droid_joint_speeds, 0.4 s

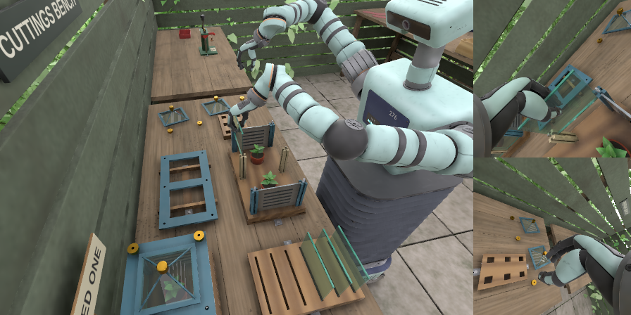R joints 147 97 -118 117 -133 107 -128, 476 -382 292, 0 0 -100, 71 -70 0, 29, tips 13 19 104, 20 60 105, 6 60 105. L joints 110 17 -71 74 92 -105 112, 567 -114 202, 4 1 -100, -100 0 -4, 0, tips 13 -33 104, 20 -46 105, 6 -45 105. Torso joints 196. Base. Camera 700 526 690, -14 -71 -69, -98 20 -1

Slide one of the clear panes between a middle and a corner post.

[0.00, 0.00, 0.00, 0.00, 0.00, 0.00, 0.00, 0.64, 0.000, 0.000, 0.000, 0.000, 0.000, 0.000, 0.000, 0.000, 0.000, -0.20, -0.05, -0.12, 0.05, -0.25, 0.16, 0.05, 1.00, 0.000, 0.000, 0.000, 0.000, 0.000, 0.000, 0.000, 0.000, 0.000, 0.000, 0.000, 0.000, 0.000]
